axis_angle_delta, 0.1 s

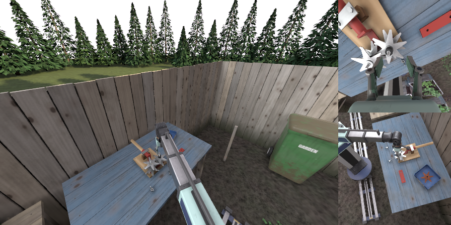R 629 399 154, 0 0 -100, 50 -87 0, 58. Base. Camera 43 192 840, 85 21 -48, 24 -97 0

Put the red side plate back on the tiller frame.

position: 5.8 -4.4 -1.5; rotation: 0.00 0.00 -1.00 23.0
base: 0.0 0.0 0.0
